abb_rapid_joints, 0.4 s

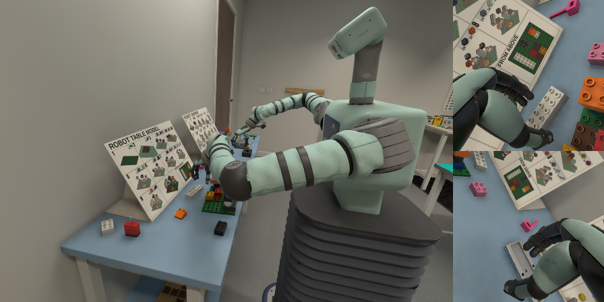R joints 26 98 -33 117 97 -42 20, 442 -370 132, 0 0 -100, 91 42 0, 46, tips 13 10 104, 18 68 105, 3 69 105. L joints 72 27 -66 87 64 -77 73, 545 -31 76, -1 0 -100, -90 44 1, 46, tips 13 -10 104, 17 -68 105, 3 -69 105. Torso joints 256. Base. Camera 291 714 483, 19 -92 -33, -97 -22 5
T_ROB_R: MoveAbsJ [25.6,98.5,-32.8,117.0,96.7,-41.8,19.6], vmax, fine, tool0;
T_ROB_R: g_MoveTo 45.8;
T_ROB_R: Set_thumb [12.8,10.3,104.2];
T_ROB_R: Set_index [17.6,68.5,105.1];
T_ROB_R: Set_middle [3.0,69.0,105.3];
T_ROB_L: MoveAbsJ [71.9,27.3,-65.6,87.4,64.4,-77.2,72.7], vmax, fine, tool0;
T_ROB_L: g_MoveTo 46.2;
T_ROB_L: Set_thumb [12.6,-9.8,104.5];
T_ROB_L: Set_index [17.3,-68.3,105.2];
T_ROB_L: Set_middle [2.9,-68.9,105.4];
Set_torso [256.2];
Set_base [0.0,0.0,0.0];

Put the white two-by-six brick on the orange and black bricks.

T_ROB_R: Set_thumb [12.7,9.8,104.2];
T_ROB_R: Set_index [17.8,68.9,105.1];
T_ROB_R: Set_middle [3.0,69.5,105.3];
T_ROB_L: MoveAbsJ [72.9,21.9,-65.5,77.9,60.7,-81.3,83.1], vmax, fine, tool0;
T_ROB_L: Set_thumb [12.4,-9.9,104.5];
T_ROB_L: Set_index [17.1,-69.1,105.2];
